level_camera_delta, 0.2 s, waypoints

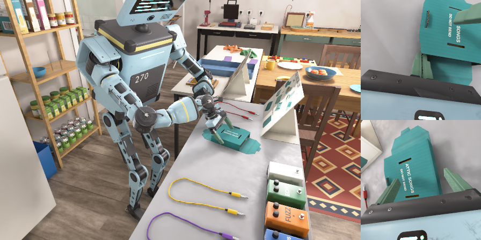R 237 665 1007, 57 81 -13, -56 27 -79, 104. L 237 699 1142, 55 73 -41, -60 0 -80, 1. Base. Camera 716, 0 50 87, 100 0 0

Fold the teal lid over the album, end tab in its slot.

R501498499500500500460 L500501500501500501510 B500500500
